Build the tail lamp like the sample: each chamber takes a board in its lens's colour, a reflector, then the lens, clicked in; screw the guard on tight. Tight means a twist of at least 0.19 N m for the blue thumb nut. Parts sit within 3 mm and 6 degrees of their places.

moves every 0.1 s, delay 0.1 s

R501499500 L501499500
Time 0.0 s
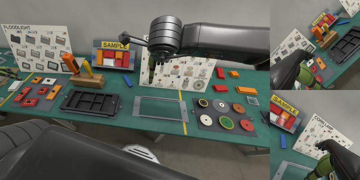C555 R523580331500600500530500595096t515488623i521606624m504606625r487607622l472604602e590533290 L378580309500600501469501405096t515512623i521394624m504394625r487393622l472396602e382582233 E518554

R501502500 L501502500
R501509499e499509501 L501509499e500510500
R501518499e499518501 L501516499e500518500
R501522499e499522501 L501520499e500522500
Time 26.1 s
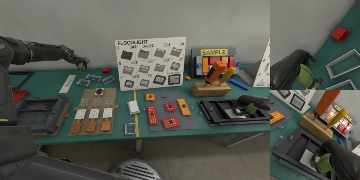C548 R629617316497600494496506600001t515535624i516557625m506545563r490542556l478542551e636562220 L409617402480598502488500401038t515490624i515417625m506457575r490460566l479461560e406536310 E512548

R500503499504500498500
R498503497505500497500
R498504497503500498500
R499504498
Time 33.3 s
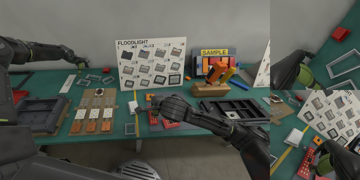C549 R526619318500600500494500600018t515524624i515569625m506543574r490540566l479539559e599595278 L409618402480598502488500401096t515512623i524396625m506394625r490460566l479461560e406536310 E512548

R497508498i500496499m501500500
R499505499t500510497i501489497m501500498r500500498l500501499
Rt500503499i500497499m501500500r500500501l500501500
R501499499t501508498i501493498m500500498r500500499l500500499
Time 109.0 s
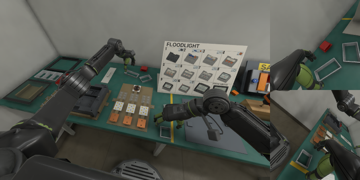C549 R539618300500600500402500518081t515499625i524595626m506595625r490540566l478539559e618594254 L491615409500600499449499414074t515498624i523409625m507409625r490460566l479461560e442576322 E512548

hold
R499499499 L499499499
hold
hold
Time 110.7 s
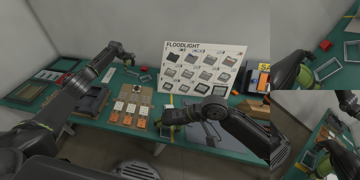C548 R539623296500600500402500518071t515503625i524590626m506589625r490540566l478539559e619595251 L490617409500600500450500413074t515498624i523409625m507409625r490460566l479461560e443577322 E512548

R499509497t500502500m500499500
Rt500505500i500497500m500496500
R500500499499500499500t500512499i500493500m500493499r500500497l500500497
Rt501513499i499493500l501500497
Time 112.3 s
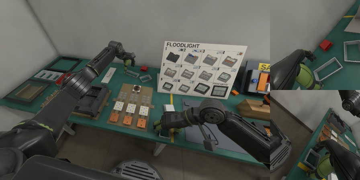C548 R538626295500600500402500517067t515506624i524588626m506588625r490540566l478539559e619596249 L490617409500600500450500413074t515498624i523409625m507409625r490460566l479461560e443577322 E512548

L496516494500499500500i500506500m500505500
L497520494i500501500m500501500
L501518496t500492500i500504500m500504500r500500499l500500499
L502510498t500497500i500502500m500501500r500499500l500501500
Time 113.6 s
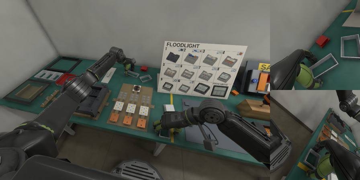C549 R538626295500600500402500517066t515506624i524587626m506588625r490540566l478539559e619596249 L490624408500600500452500412059t515490624i524416625m506416626r490460566l478462560e442581321 E512548

hold
Rt500504500i500497500m500497500 Lt500496500i499504500m500504499
R499499499t500512500i500488500m500488500 Lt500487500i499512500m500512499
Rt500512500m500488500 Li500512500m500512500
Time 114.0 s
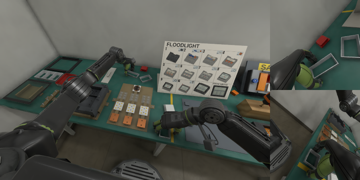C548 R538626295500600500402500517065t515507624i524587626m506587625r490540566l478539559e619596249 L490624408500600500452500413058t515490624i524417625m506417626r490460566l478462560e442581321 E512548

Rt500501500i499500500m500500501 Lt500497500i500501500m500501500l501499500
Rt500504500i499500500m500500499r500500499 Lt501495499i500501499m500501499r500500498l501499498
Rt501509499i499497499m500497499r500500497l501500497 Lt501490498i499503499m500503498r500500497l501500497
Rt501512499i500493499m500494499 Lr500500497l501500497
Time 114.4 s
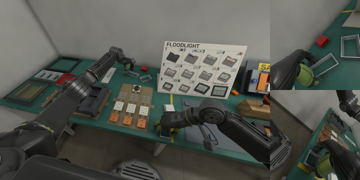C548 R538626295500600500402500517051t515514624i523580626m506580625r490540566l478539559e619596249 L490624408500600500452500413042t515481624i524424625m506424625r490460566l479461559e442581321 E512548

R500497499r500500497 L500498499t500490499i500506500m500505500r500500497l500500497
R500491499t500511498i500494499m500494499r500500497l501500498 L500492499t500491499r500500497
R500484499i500493499l501501498 L500484499i500507499m500506499r500500497l500500498
R499473499m500494499r500500497l500500498 L499475499t501490498r500500497l500499498
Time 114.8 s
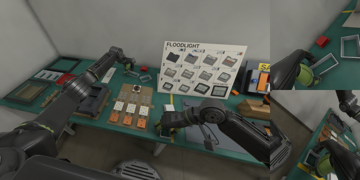C549 R538624295500600500402500517046t515517624i524578625m506578625r490540562l479539556e619596250 L490623407500600500452500413039t515480624i524425625m506425625r490460562l479461555e442581321 E512548

R499466499l500500498 L499470499l500499498
R499468499i499494500r500501497l500500498 L499471499t501489498i499505499r500499497l500499498
R499477499 L500479499
R500488499 L500488499
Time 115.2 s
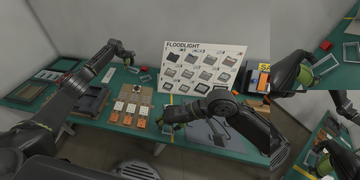C548 R538612295500600500402500518046t515517624i524578625m507578625r490540559l479540553e620592255 L490612408500600500452500412039t515480624i524426625m507426625r490460558l479460553e441577322 E512548

Rr499501499l500501499 Lr499499499l500499499
R500499499
hold
Rt501512499r500501499l500501499 Lr500499499
Re493511500
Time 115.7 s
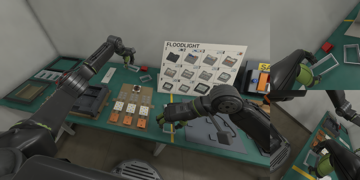C549 R538609295500600500402500518046t515517624i524578626m507578625r490541557l478541552e620590256 L490610407500600500452500413039t515480624i524426625m507426625r490459557l478459551e441575322 E512548

Re486521500
Re483525501
Re482524501
Re486517501
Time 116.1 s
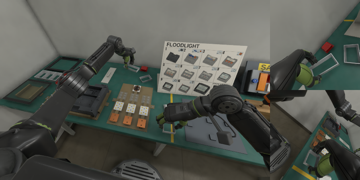C548 R538609295500600500402500518046t515517625i524578626m507578625r490542556l478542551e615597256 L490610408500600500452500413039t515480624i524426625m507426625r490458556l478458551e441576322 E512548

hold
hold
R512499497500504500500
R527498495500508500500
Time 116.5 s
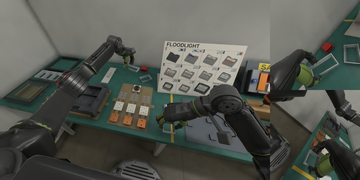C549 R538609295500600500402500518046t515517625i524578626m507578625r490542556l478542551e612602256 L490609408500600500452500413039t515480624i524426625m507426625r490458556l478458551e441575322 E512548

R540498492500512500500
R549499491499515500500
R554500490499517500500e527476442
R552500491499516500500e522473442
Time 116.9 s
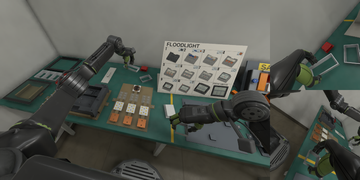C549 R555609292500600499406500534046t515517625i524578626m507578625r490542556l478542551e623596239 L490609407500600500452500413039t515480624i524426625m507426625r490458556l478458551e441575322 E512548

R549499492500515499500e517469447
R547499492500515499500t502512498r500501499e508478453
R548499492499515500500e498495460
R550499492499516500500e490510467
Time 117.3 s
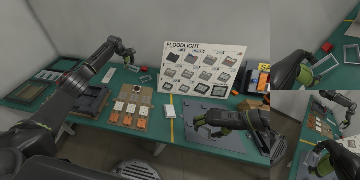C548 R576609289500600499417501555046t515517625i524578626m507578625r490542556l478542551e629585216 L490610408500600500452500413039t515480624i524426625m507426625r490458556l478458551e441576323 E512548

R553500491499517499500
R554500490499517499500
R553500490499516500500
R552500490499516500500
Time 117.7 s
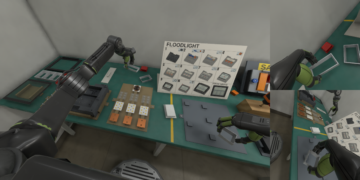C548 R599609286500600498433501574046t516517624i524578626m507578625r490543556l478542551e624590203 L490610408500600500452500413039t515480624i524426625m507426625r490458556l478458551e441575323 E512548

R553499490498517499500
R554499491498517499500
R553500491499516500500
R552500491499517500500
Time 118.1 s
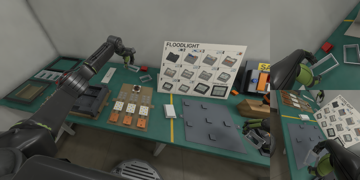C548 R623609282499600497453502588046t516517624i524578626m507578625r490543556l478542551e621593199 L490610408500600500452500413039t515480624i524426625m507426625r490458556l478458551e441575323 E512548

R552500491499517500500
R553500491499517500500
R553500491499517500500
R552500491499516500500
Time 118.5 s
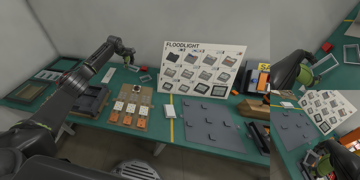C548 R646609279497600497476503597046t516517624i524578626m507578625r490543556l478542551e622591200 L490610408500600500452500413039t515480624i524426625m507426625r490458556l478458551e441575323 E512548

R552499491500516500500
R552499491500517500500
R552501491499517500500
R550503491499516500500
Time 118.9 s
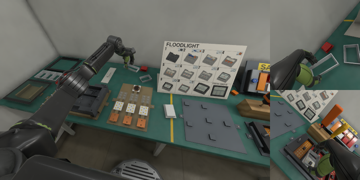C548 R669609275496600497500503600046t516517624i524578626m507578625r490543556l478542551e626586203 L490610408500600500452500413039t515480624i524426625m507426625r490458556l478458551e441576323 E512548

R539508493499513500500t500511498
R523513496500509499500
R510511498500505499500
hold
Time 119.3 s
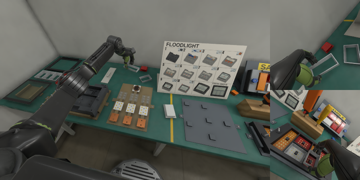C548 R686612272495600497519504598046t516517624i524578626m507578625r490543556l478542551e629581207 L490610408500600500452500413039t515480624i524426625m507426625r490458556l478458551e440576323 E512548

R499500499
hold
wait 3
R498498500
R497498500
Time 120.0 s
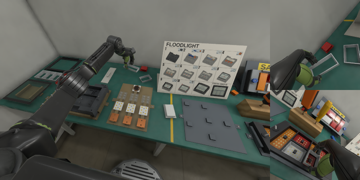C548 R687614272495600497521504598046t516517624i524578626m507578625r490543556l478542551e629582207 L490610408500600500452500412039t515480624i524426625m507426625r490458556l478458551e440576323 E512548

hold
hold
hold
R499500498500500499500
R500502498500500498500
